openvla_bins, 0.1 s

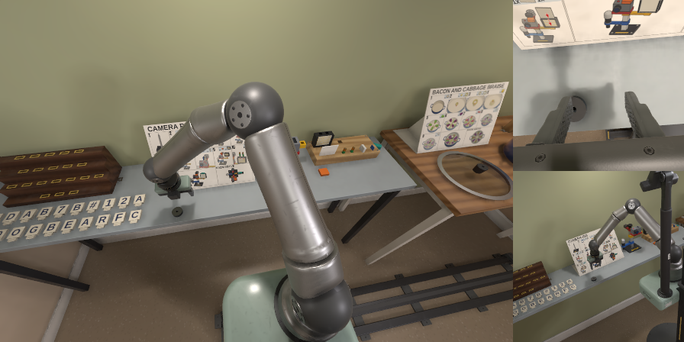R -289 92 745, -4 43 90, 99 -13 11, 58. Base. Camera 721, 0 -64 -76

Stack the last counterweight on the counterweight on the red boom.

118 141 132 128 128 128 135 128 128 128
